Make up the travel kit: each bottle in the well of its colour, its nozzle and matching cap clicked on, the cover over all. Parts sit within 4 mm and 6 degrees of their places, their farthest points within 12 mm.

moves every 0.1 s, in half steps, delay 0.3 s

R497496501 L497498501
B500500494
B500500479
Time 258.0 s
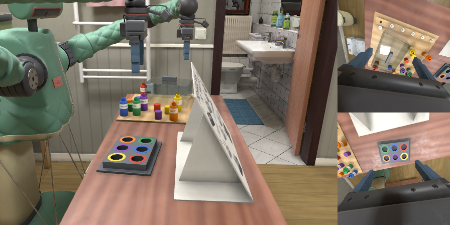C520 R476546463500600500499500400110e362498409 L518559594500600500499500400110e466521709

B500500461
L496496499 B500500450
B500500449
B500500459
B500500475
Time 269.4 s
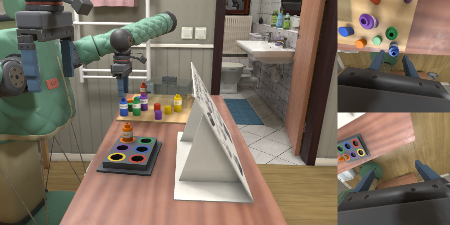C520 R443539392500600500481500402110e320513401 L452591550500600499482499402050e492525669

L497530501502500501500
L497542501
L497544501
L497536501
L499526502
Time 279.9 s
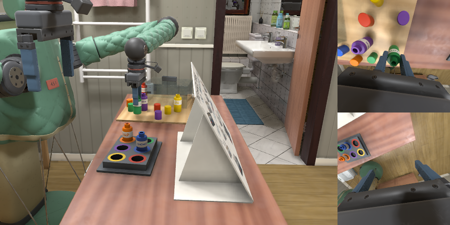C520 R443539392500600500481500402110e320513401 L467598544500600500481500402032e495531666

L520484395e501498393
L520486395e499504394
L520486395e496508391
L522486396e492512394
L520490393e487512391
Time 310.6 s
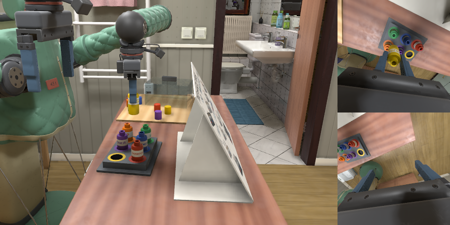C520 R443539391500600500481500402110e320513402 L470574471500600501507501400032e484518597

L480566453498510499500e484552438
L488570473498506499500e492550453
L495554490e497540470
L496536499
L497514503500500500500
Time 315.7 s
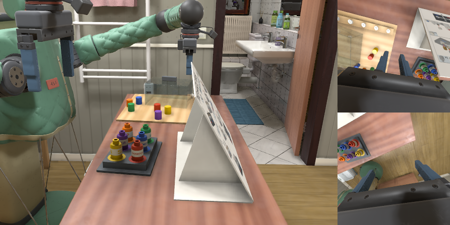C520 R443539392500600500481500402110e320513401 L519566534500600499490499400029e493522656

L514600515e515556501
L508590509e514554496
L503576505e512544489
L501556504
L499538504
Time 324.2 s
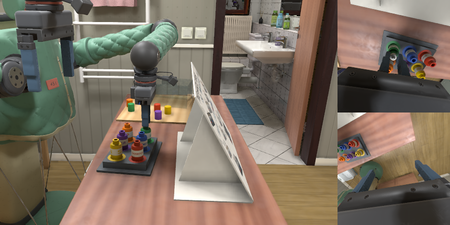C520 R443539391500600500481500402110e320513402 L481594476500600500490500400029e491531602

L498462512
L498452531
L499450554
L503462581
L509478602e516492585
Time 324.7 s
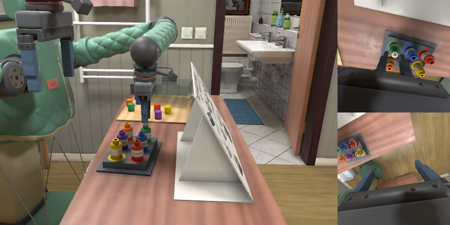C520 R443539391500600500481500402110e320513402 L481589478500600500490500400029e490529604

L516494611
L522504612
L528514606e513518588
L537518605e510520592
L545520601e507522589
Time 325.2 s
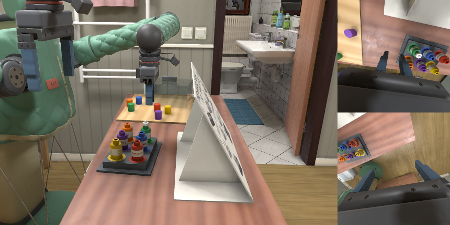C520 R443539392500600500481500402110e320513402 L483583501500600500490500400029e494524625

L552520599
L560520593
L568520589
L574520583e498528565
L580522577e497526556
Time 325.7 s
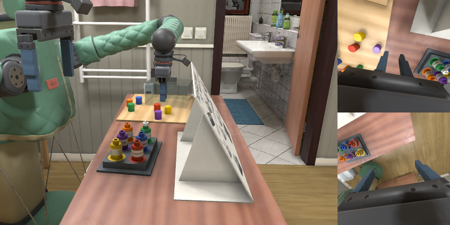C520 R443539392500600500481500402110e320513401 L495589528500600500490500400029e496528652

L583524569e498528546
L583526563e500528534
L579528553
L565530540
L540528526
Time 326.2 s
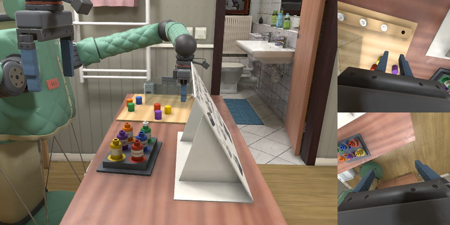C520 R443539392500600500481500402110e320513401 L516596548499600500490500400029e495535671

L519522513
L505510504
hold
hold
L499508502
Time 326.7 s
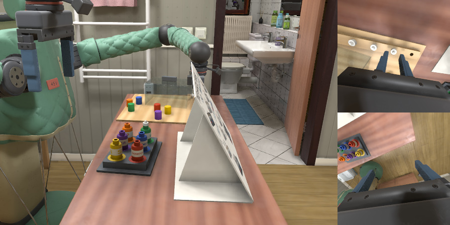C520 R443539392500600500481500402110e320514401 L529603555499600500490500400029e495541677

L499518502
L499526502
L497526501
L497520503
L497510503
hold
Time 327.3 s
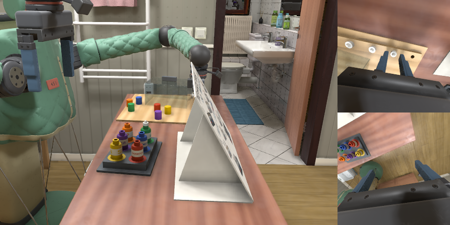C520 R443539392500600500481500402110e320513401 L529607555500600500490500400029e495543677

L499498502
L499496502498500499471
hold
hold
hold
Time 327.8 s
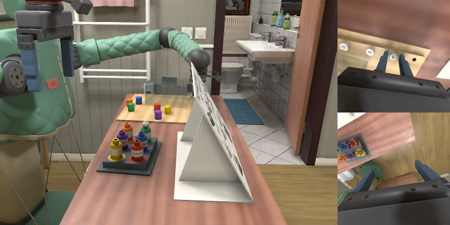C520 R443539392500600500481500402110e320513401 L529610555500600500490500400029e496545677

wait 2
L499496502
L497482501e502490488
L494466500
L475458494
L454458487
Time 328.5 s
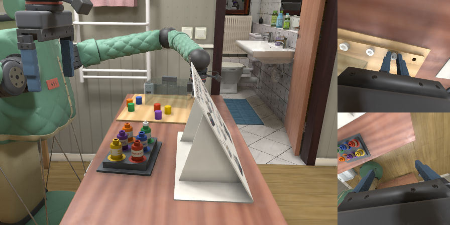C520 R443539392500600500481500402110e320513401 L529610555500600500490500400016e495545677

L428460476
L410464466e502474469
L399468456
L400472451
L405478444
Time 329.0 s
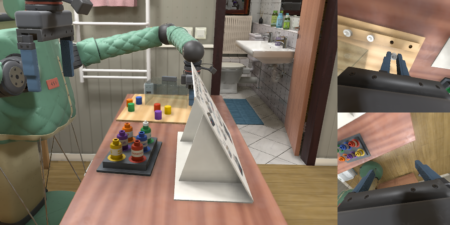C520 R443539392500600500481500402110e320513401 L520601552500600500490500400016e495540676

L409480437
L415480430e508480412
L421480421500500500500e506478405
L429478414e504482396
L438478406e503488389
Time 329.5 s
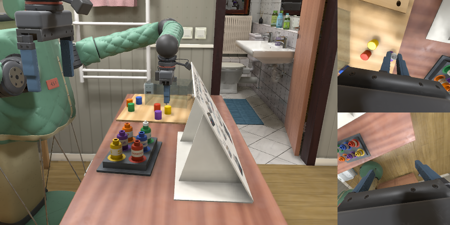C520 R443539391500600500481500402110e320513401 L495594538500600500490500400016e496533664

L451480400e498490384
L462482397e494496382
L474480393e490498383
L485480392e486502382
L494480391e482506382
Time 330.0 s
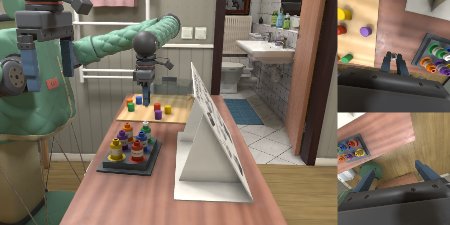C520 R443539391500600500481500402110e320513401 L478590516500600500490500400016e496526638

L502482391e477508385
L511486390e473512384
L515492396e471518389
L519500409e474526401
L517510428e477528417
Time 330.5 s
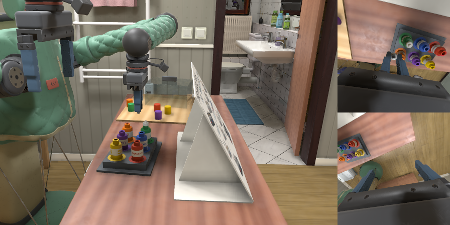C520 R443539391500600500481500402110e320513402 L474585484500600500490500400016e491525609

L514518458e486528445
L506520483e494522468
L503510499
L499500502
hold
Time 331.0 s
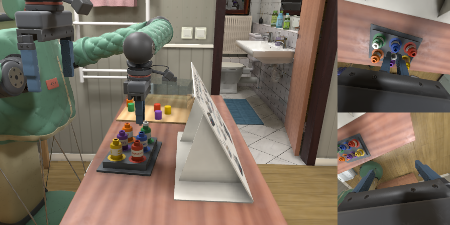C520 R443539391500600500481500402110e320513402 L478587462500600500490500400016e485529589

hold
L499504502
L499512502
L499514502
L499510502
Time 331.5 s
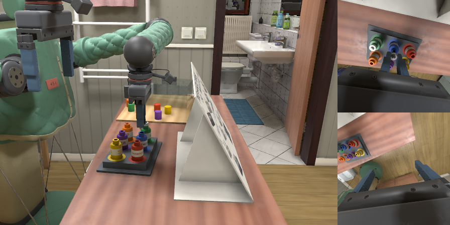C520 R443539392500600500481500402110e320513402 L478589461500600500490500400016e485529588

L497508501
L497508503
hold
hold
hold
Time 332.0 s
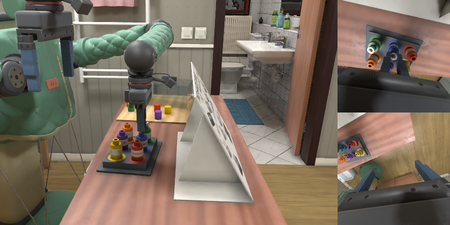C520 R443539392500600500481500402110e320513402 L479592461500600500490500400016e486531588

L497510501
L497512501
L497516501
L497518501
L497520501
L497522501
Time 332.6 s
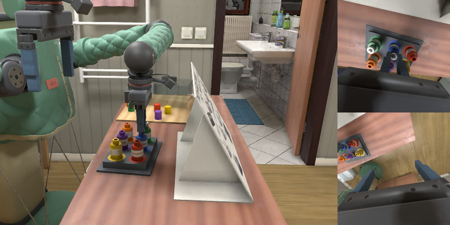C520 R443539392500600500481500402110e320513401 L478593461501600500490500400016e486532588

L497524501
L497526501
L497528501
L499528502
hold
hold
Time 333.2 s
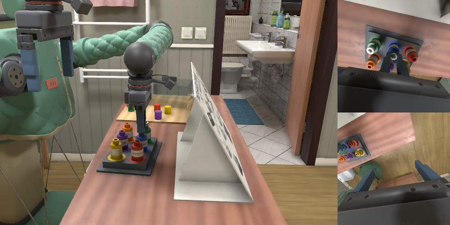C520 R443539392500600500481500402110e320513401 L478593461501600500490500400017e486532588

hold
L497510501
L497500501
L497498501
L497498503500500500513
hold
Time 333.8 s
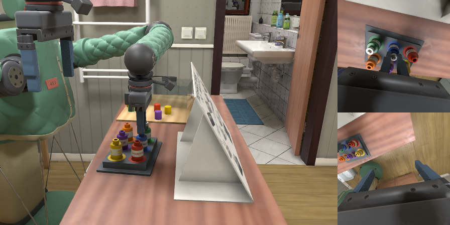C520 R443539391500600500481500402110e320513401 L478594461500600500490500400016e486533588

hold
L499498504
L499494502
L499482502e492494487
L497470503
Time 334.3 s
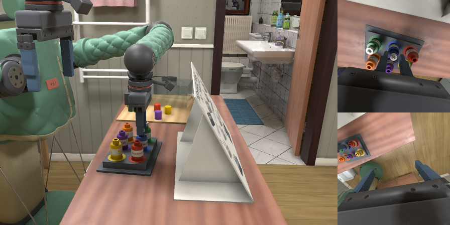C520 R443539391500600500481500402110e320513402 L478594461500600501490501400029e486533588

L497476503
hold
L499496502
L499496502500500500483
hold
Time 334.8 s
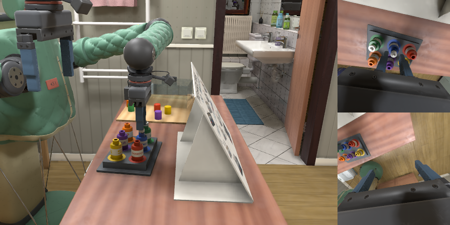C520 R443539392500600500481500402110e320513402 L478590461500600500490500400029e485530588

hold
hold
L499498504
L499506502
L499514502
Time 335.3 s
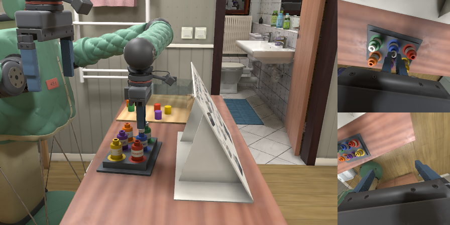C520 R443539392500600500481500402110e320513402 L478590461500600501490501400012e485530588

L497518501
L497522503
L497528503
L497532503
L497532501
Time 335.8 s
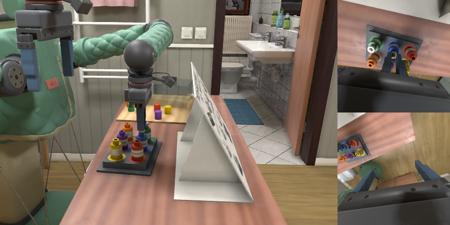C520 R443539392500600500481500402110e320513402 L478591461500600500490500400012e485531588

L499528502
L499530504
hold
hold
L497512501
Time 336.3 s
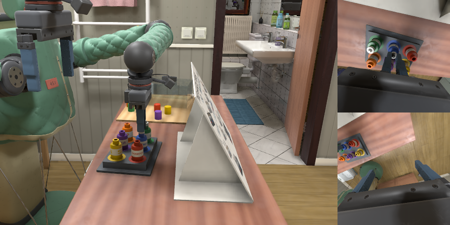C520 R443539392500600500481500402110e320513401 L478593461501600500490500400012e486532587

L497494503
L499476504
L499456508e493484496
L501428517e492470506
L505410529e494464513
L517410545e500468532
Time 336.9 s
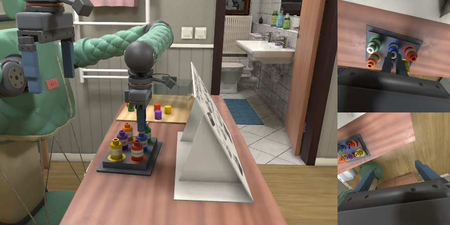C520 R443540391500600500481500402110e320513402 L479591461500600501490501400012e485532588

L531420565e508474547
L540436585e516482566
L543456594500500500518e520490574
L547470602e523498583
L544484603e521506583
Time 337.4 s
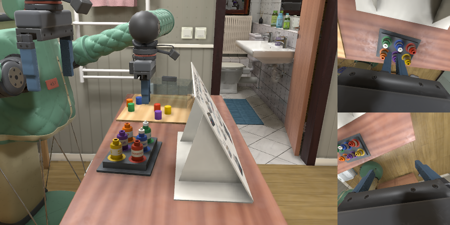C520 R443539392500600500481500402110e320513402 L483571470500600500490500400012e486521597

L545494605e521512585
L546498603e517514583
L548498604e515516583
L546500603e512518584
L546500603e509516583
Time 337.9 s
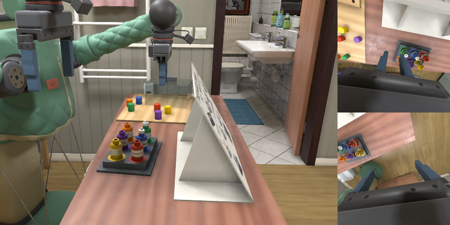C520 R443539392500600500481500402110e320513402 L495565496501600500490500400030e491519623

L546498603e505518582
L547498606e500518582
L547500606e499520582
L548502604e496520577
L547508606e495524578
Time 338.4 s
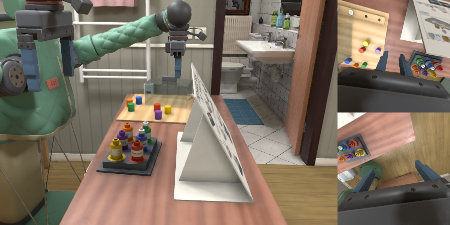C520 R443539392500600500481500402110e320513401 L508565523501600500490500400030e494521649

L545522601e495530572
L544536597e494536570
L537556586e495542559
L533572574e498548552
L527588559e501554540
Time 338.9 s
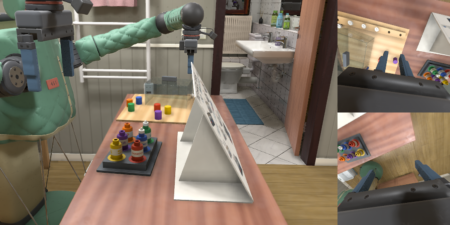C520 R443539392500600500481500402110e320513401 L521568551500600500490500400030e492526673

L518596542e506558525
L510594527e508554513
L504582514e508540502
L499562508
L499538504
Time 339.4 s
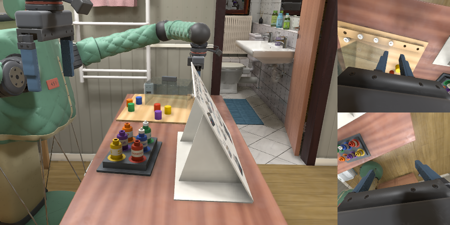C520 R443539392500600500481500402110e320513401 L529586567500600500490500400030e490538688

L499516504
hold
hold
hold
L497506501
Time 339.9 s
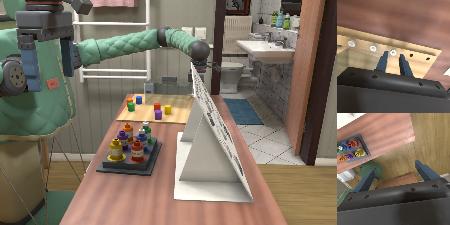C520 R443539392500600500481500402110e320514401 L530603570500600500490500400030e491545690

L497518503499502502500
L497526503
L499524502
L497518501
L497510501
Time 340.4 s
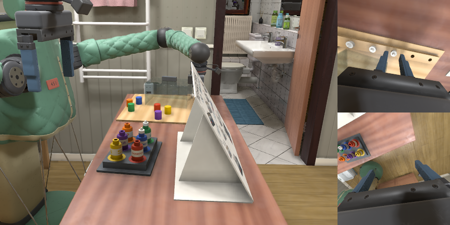C520 R443539392500600500481500402110e320514401 L530606570500600500489500401030e491546690

hold
hold
L499498504500500500470
hold
hold
hold
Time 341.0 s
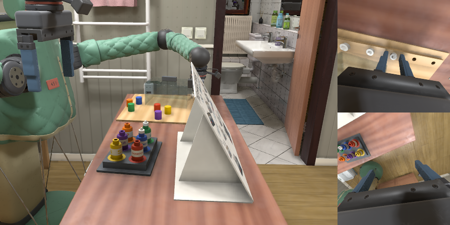C520 R443539392500600500481500402110e320514401 L530610570499600500489500401030e492549690

L497494501
L497480501
L497462501
L492438498e500470487
L482422490
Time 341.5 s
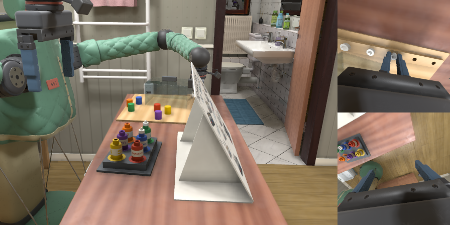C520 R443539392500600500481500402110e320514401 L530610570499600500489500401016e492549690

L463418477
L447424464
L434440451
L423454439e511470447
L421470434e512470439
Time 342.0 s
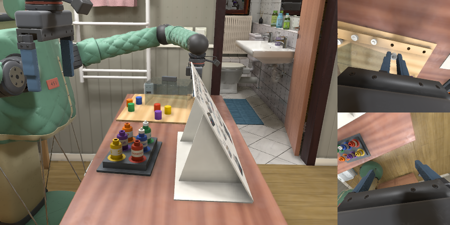C520 R443539392500600500481500402110e320514401 L528596568500600500489500401016e491541689

L419478427
L422488424
L427492421498500499500
L431496416e514486412
L435496416
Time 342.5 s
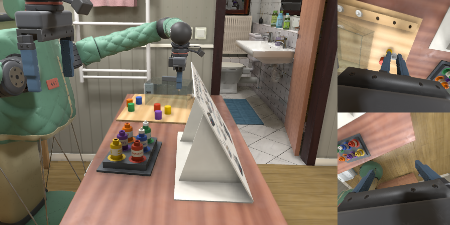C520 R443539391500600500481500402110e320513401 L507584551500600500489500401016e493532676

L439494411
L444494408
L450496404e504494390
L454496403e499494388
L459494400e496498385
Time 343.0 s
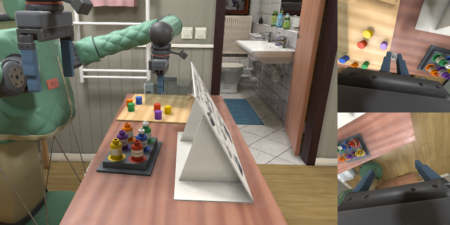C520 R443539391500600500481500402110e320513401 L490583528500600500489500401016e495528655

L465494400e491502386
L471494396e487504384
L477496398e483508385
L484494396e479510384
L487494397e474512386
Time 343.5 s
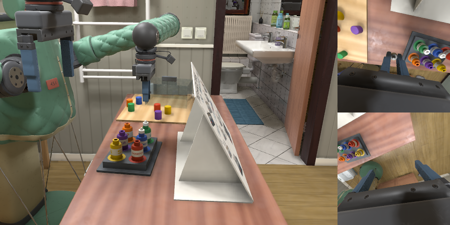C520 R443539391500600500481500402110e320513401 L478582502500600500489500401016e494525627

L492496394e470516385
L496500396e466518386
L503502396e460522384
L507508401e458528390
L508514412e460532398
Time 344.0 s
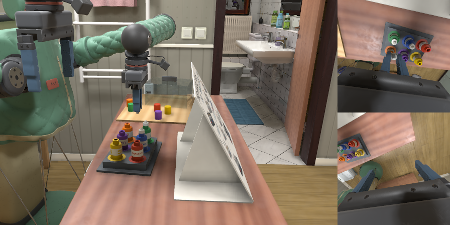C520 R443539391500600500481500402110e320513402 L474582473499600500489500401016e488526599

L509518434e465530419
L506522462
L502520486
L502510501
L499502502
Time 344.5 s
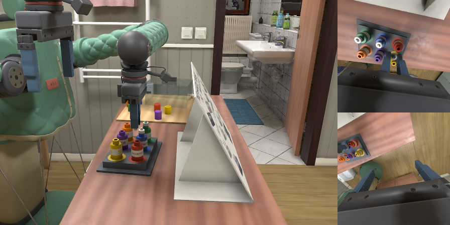C520 R443539391500600500481500402110e320513402 L476585448499600500490500401016e479531575

hold
L497498501
hold
L499506504
L501512503500498500500
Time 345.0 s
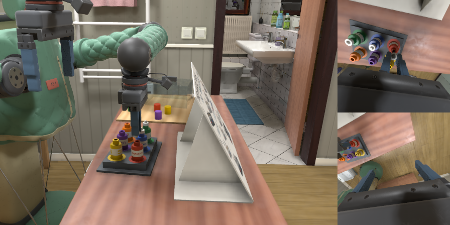C520 R443539392500600500481500402110e320513402 L476589446500600500489500401016e478533573

L501514503
L499510502
L497508501
L497506501
L497506501
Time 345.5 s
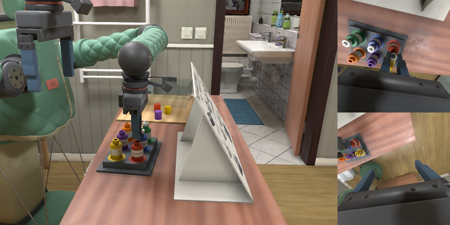C520 R443539392500600500481500402110e320513402 L477591446500600500490500400016e479534573

hold
hold
L499508504
L497512503
L497514501
L497516501
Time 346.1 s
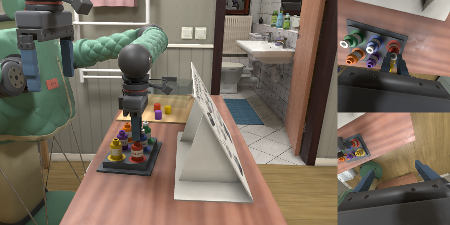C520 R443539392500600500481500402110e320513402 L477592446500600500490500400016e479535573

L499518502
L499520502
L499524502
L497524501
L497526501
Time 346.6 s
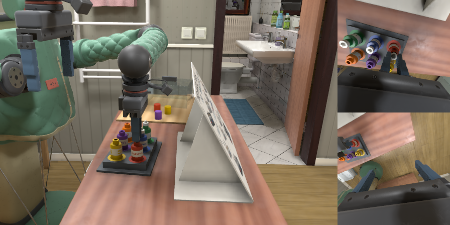C520 R443539392500600500481500402110e320513402 L476593446500600500490500400016e479536573

L497524501
hold
hold
hold
L499510502
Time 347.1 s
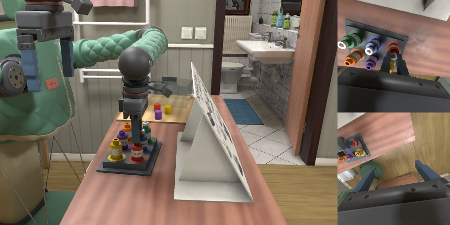C520 R443539392500600500481500402110e320513402 L476594446500600500490500400016e479537573

L497500501e493502489
L497498503
L497498503501500498513
hold
hold
hold
